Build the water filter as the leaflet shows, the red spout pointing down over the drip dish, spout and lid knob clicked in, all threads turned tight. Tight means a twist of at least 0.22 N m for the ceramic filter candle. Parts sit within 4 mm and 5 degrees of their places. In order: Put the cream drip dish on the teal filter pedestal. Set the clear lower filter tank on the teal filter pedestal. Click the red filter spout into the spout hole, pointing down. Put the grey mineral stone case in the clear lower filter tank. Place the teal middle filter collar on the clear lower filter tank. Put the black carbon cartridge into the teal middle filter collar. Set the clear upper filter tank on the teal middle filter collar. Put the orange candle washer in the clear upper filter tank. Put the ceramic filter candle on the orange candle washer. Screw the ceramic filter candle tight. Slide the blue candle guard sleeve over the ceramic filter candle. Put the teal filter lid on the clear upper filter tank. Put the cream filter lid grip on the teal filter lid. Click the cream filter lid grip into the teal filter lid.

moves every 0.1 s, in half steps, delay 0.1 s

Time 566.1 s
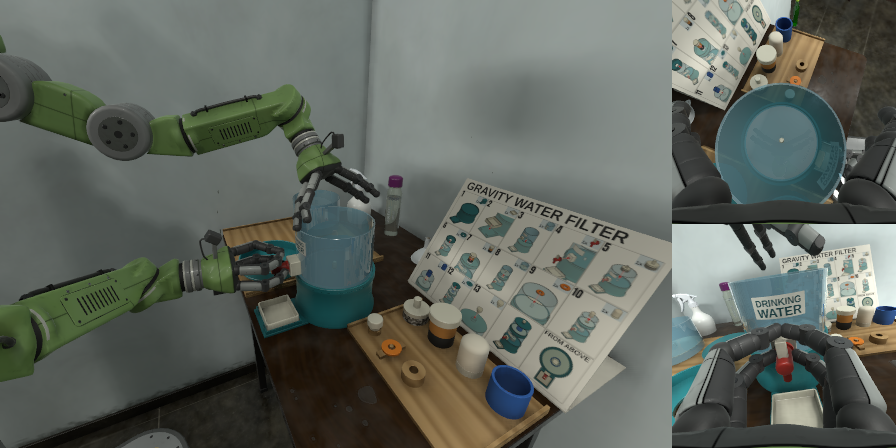C525 R470584384592504539539511408000t518493641i518503640m482515645r482485645e411546290 L502561392546577455431500428126t518601627i518399629m482397629r482602629e400521397

Rt500505497i500492496m500476488r500524488
Rt500498501i500502501m500485494r500515494
Rt500492503i500511504m500495498r500505498
Rt500491503i500513505m500498499r500502499
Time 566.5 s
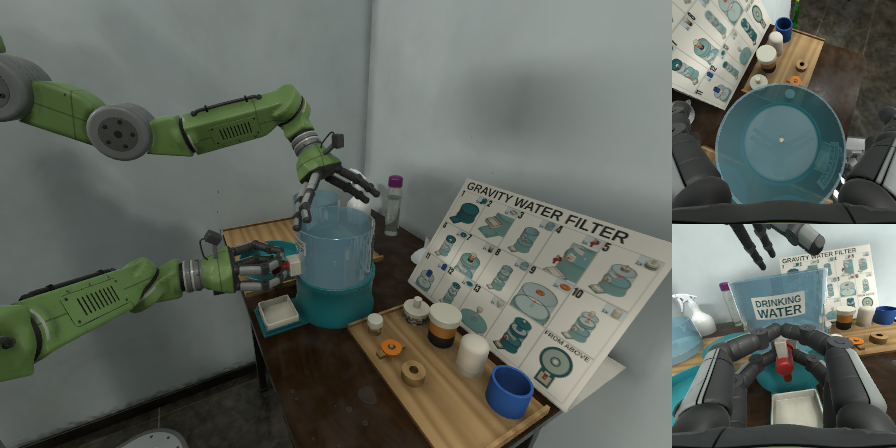C525 R470584384592504539539511408000t518490642i518504641m482515646r482485646e411546290 L502561392546577455431500428126t518600627i518399629m482397629r482602629e400521397

Rt500497502i500505503m500492498r500508498
Rt500511495i500485493m500477490r500523490
Rt500522489i500470482m500465480r500535480
Rt500520489i500473483m500464478r500536478
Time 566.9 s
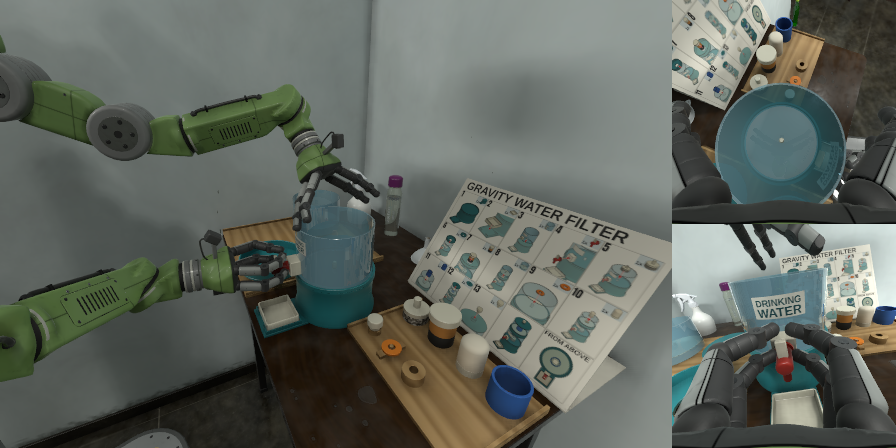C525 R470584384592504539539511408000t518491642i518504641m482515646r482485646e411546290 L502561392546577455431500428126t518600627i518399629m482397629r482602629e400521397

Rt500513494i500483490m500467481r500533481
Rt500506497i500491496m500475488r500525488
Rt500499500i500500501m500484493r500516493
Rt500492503i500509504m500494498r500506498
